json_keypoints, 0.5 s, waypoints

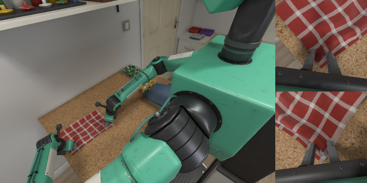R 565 174 805, 29 24 -93, 64 -77 0, 30. L 587 421 807, 24 -29 -93, -76 -65 1, 30. Base. Camera 22 420 1555, 52 -54 -66, -75 -67 -4
{"right": {"points": [530.7, 145.7, 915.7, 549.4, 193.7, 804.4, 581.6, 155.2, 804.6]}, "left": {"points": [558.0, 455.8, 917.9, 567.6, 405.1, 806.7, 605.6, 437.7, 806.4]}, "base": [0.0, 0.0, 0.000]}

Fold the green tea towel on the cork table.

{"right": {"points": [534.1, 113.2, 1013.6, 549.6, 161.6, 902.0, 583.9, 125.0, 902.1]}, "left": {"points": [557.3, 437.8, 1015.8, 564.7, 387.6, 904.2, 603.6, 419.2, 903.8]}, "base": [0.0, -0.1, 0.000]}
